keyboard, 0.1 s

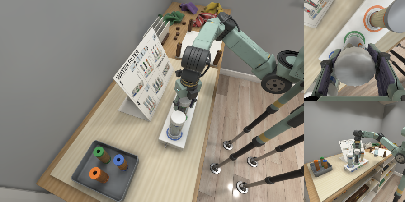R 125 533 366, 0 100 0, 94 0 35, 57. Base. Camera 685, -2 81 59, 100 2 0

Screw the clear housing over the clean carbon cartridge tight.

> z15
